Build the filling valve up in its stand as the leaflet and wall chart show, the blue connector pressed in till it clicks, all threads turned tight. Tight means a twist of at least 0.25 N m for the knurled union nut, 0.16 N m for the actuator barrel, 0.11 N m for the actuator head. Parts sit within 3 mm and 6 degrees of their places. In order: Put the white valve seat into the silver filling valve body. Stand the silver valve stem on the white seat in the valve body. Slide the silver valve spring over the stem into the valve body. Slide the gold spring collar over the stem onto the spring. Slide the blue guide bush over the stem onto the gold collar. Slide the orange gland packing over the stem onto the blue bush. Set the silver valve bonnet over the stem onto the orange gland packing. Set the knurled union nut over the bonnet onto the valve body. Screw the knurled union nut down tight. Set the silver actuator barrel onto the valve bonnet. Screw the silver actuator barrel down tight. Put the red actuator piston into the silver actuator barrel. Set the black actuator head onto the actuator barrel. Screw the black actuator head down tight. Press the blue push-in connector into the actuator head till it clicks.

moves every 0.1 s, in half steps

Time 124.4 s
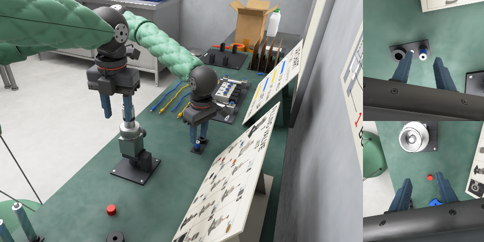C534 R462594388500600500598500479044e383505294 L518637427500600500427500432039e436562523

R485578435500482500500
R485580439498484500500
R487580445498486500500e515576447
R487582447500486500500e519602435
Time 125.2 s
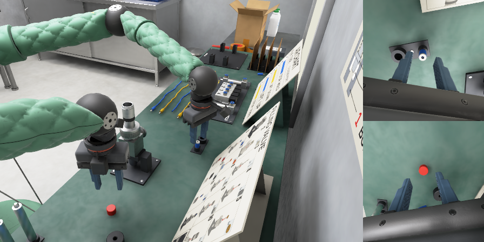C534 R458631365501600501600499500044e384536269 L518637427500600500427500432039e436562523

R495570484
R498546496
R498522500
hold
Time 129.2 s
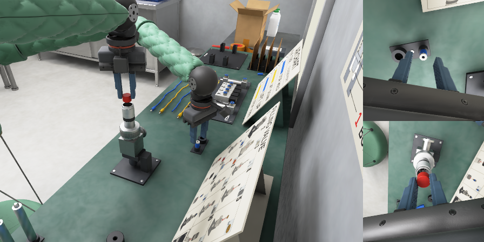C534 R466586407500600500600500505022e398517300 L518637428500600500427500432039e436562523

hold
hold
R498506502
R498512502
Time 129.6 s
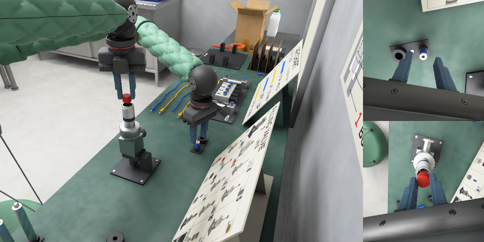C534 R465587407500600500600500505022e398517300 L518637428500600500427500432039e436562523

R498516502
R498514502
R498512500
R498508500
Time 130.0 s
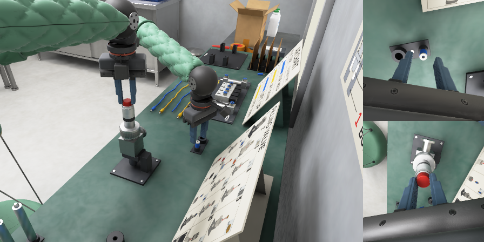C534 R466591407500600500600500505022e399518300 L518637428500600500427500432039e436562523

R498504500
hold
hold
hold
R498496502500498500514
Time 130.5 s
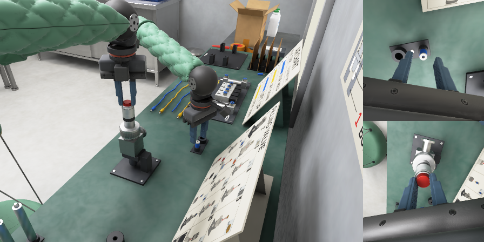C534 R466591407500600500600500505022e399519300 L518637428500600500427500432039e436562523

hold
hold
hold
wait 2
R498490498
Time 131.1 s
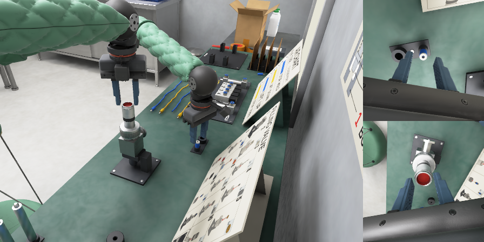C534 R466591407500600500600500506036e400519300 L518637428500600500427500432039e436562523

R498476492500496498500
R497470476500486498500
R496476458500476500500e491514474
R497488444500468500525
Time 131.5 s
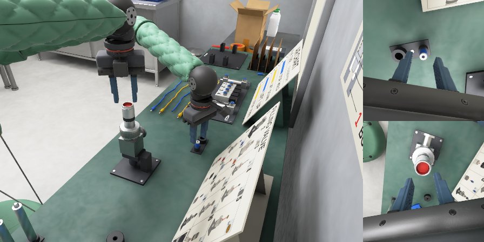C534 R465587403501600500599499513036e396519296 L518637428500600500427500432039e436562523

R499498436500464500500
R499512434500462500500
R497526436498462500500
R497536436498462500500
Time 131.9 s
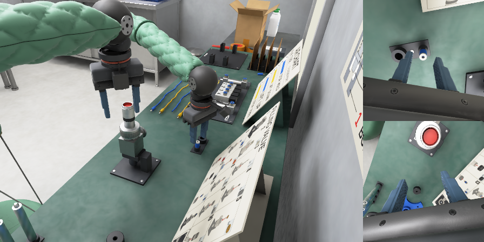C534 R466589388501600500591499541061e392526284 L518637427500600500427500432039e436562523

R497546434500462500500
R497552436500462500500e490550456
R497558436500462500500e490548460
R497562436498462500500
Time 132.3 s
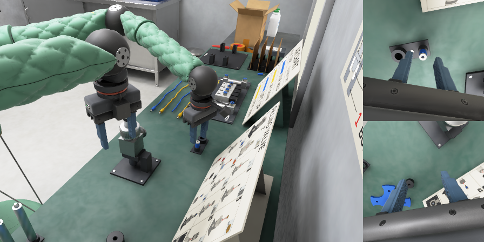C534 R465601373500600501576499566061e388535273 L518637427500600500427500432039e436562523

R499566436498464500500
R499570436500464500500
R499570436500462500500
R497570436500462498500e484550469
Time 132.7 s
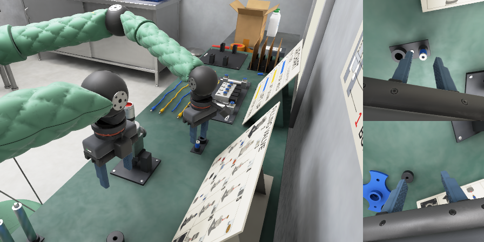C534 R465614361500600500558500582061e383547264 L518637428500600500427500432039e436562523

R497572436500462498500
R497576434498462500500
R499578440498464500500
R500572452500472500500
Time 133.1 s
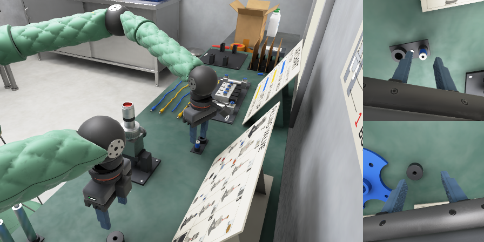C534 R465633346500600500530500596061e377557257 L518637427500600500427500432039e436562524

R496558468500482500500e500530492
R497534484500490498500
R498510496
hold
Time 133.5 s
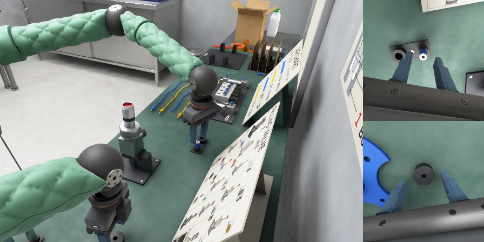C534 R465642341500600500521500598061e375561254 L518637428500600500427500432039e436562524

hold
hold
hold
R498510502
R498524504
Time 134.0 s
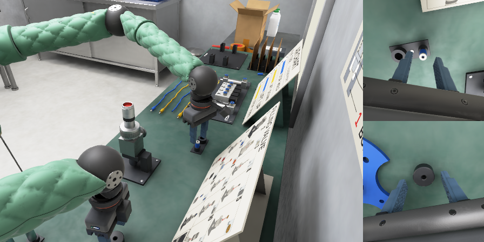C534 R465644341501600500521500598061e375561254 L518637427500600500427500432039e436562524

R498528504
R498524502
hold
hold
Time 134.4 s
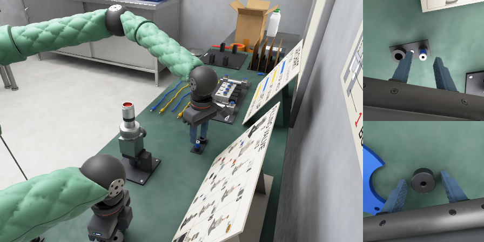C534 R465648341500600500521500598061e377564254 L518637427500600500427500432039e436562524

R498496502
R498496502500500500460
R500496502500500500460
R500496502500500500460
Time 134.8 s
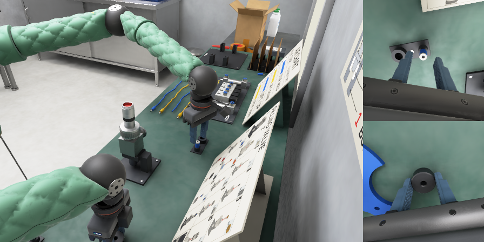C534 R465648341500600500521500598040e377564254 L518637428500600500427500432039e436562524

R498498502500500500460
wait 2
R498486504498498500500
R498466508498496500500
R497440522500490500500e515476515
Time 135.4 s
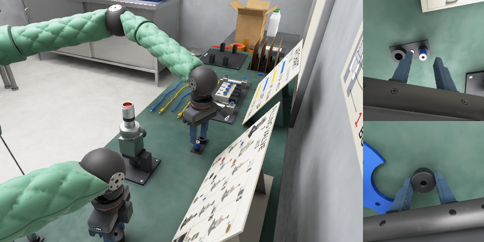C534 R465644342500600500519500598040e377563255 L518637427500600500427500432039e436562524

R496420542500480500500e523464525
R499408560500470500500
R499406568500466500500
R500406570500466500500
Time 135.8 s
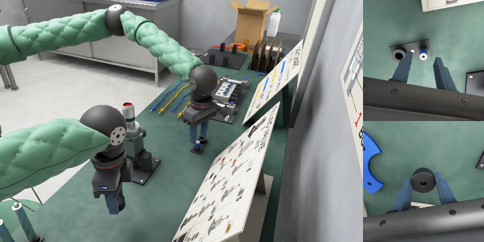C534 R465625354501600500497500600040e381554260 L518637428500600500427500432039e436562524

R498406572500466500500e542462546
R498406574500464500500e543458550
R498404574500462500500e541458552
R498408574500464500500e543464554
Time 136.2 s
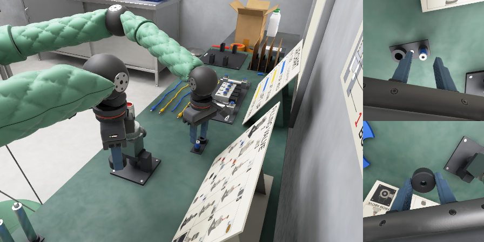C534 R465606369501600500470500595040e387545268 L518637428500600500427500432039e436562524

R500410576500464500500e543466556
R500418576500462500500e543468558
R498426578500462500500
R498436578500462500500
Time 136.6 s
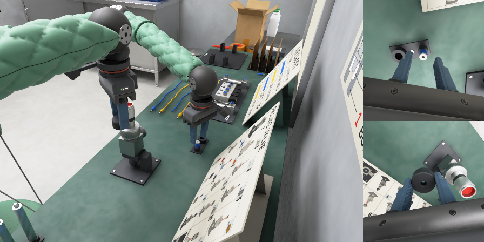C534 R466590386500600500446500584040e394536279 L518637428500600500427500432039e436562523

R498450580500462500500
R498468578500462500500
R498488576500462500500e547498560
R499504566500468500500
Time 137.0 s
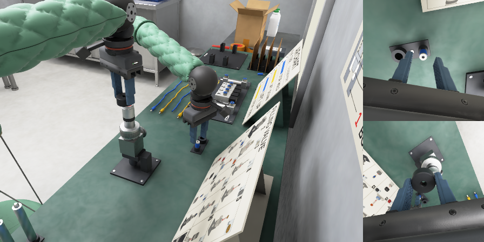C534 R466585401500600500424500566040e402533291 L518637428500600500427500432039e436562523

R499514550500476500500
R497514528502486500500
R497506510
R496498502
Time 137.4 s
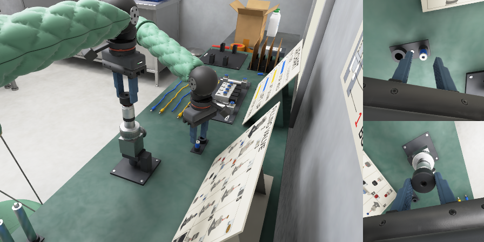C534 R466587407500600500419500559040e406534295 L518637428500600500427500432039e436562523

hold
hold
R498504502
R498510502
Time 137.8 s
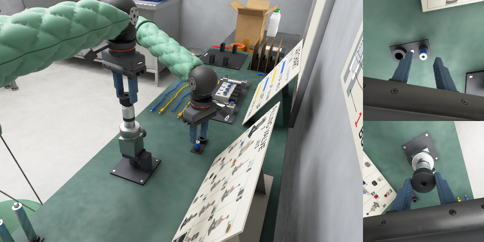C534 R466588407500600500419500559040e406534295 L518637428500600500427500432039e436562523

R498514502
R498510502
R498506500
hold
hold
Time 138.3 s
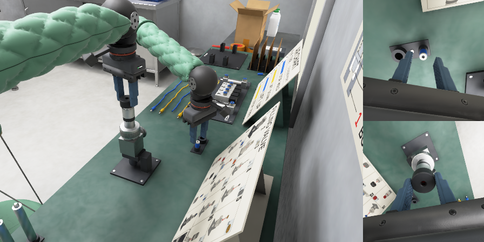C534 R466590407500600501419500559040e406535295 L518637428500600500427500432039e436562523

hold
R498500500498542500500e505492512
R498500500498584500500
R498500500500602500500e497476514
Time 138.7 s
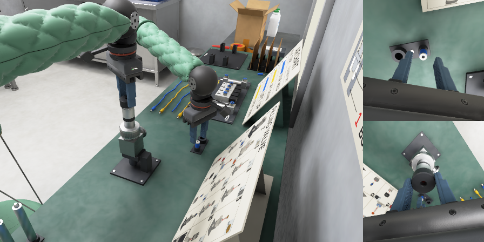C534 R466590407500600500447500585040e405532296 L518637428500600500427500432039e436562523

R498500500500606500500
R498500500498606500500e495470518
R498500500498604500500
R498500500500604500500
